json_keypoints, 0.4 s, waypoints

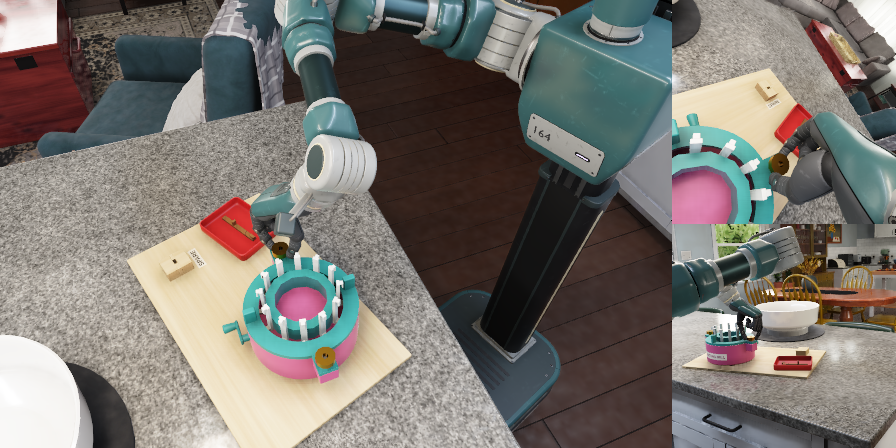R 550 -162 106, 2 6 -100, 37 -93 -4, 11, tips 15 29 124, 15 65 125, 7 45 63, -10 41 57, -22 41 52. Base. Camera 785 282 721, -41 -52 -75, -78 62 -1
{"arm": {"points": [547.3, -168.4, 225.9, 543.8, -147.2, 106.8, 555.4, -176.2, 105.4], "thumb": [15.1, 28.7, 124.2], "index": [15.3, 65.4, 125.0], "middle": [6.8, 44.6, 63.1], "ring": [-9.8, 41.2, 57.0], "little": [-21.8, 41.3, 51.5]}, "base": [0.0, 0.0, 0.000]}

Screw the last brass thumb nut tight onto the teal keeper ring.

{"arm": {"points": [547.0, -168.3, 225.8, 543.3, -147.8, 106.7, 554.7, -174.8, 105.3], "thumb": [15.5, 29.2, 123.8], "index": [15.2, 64.9, 124.7], "middle": [6.8, 44.8, 63.9], "ring": [-10.6, 41.7, 56.5], "little": [-21.9, 41.5, 52.3]}}
